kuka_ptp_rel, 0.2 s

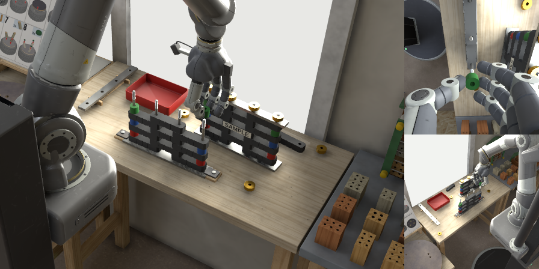R joints 28 17 20 121 -22 50 -15, 497 -77 1055, 0 0 -100, 100 -2 0, 19, tips 0 -21 176, 30 18 177, 0 21 179, -30 15 177. Torso joints 847. Base. Camera -554 -716 1975, 66 40 -63, 56 -83 6

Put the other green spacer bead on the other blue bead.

GRIP(4.3)
SET_middle({middle_x 0.0, middle_y -1.0, middle_z 0.1})
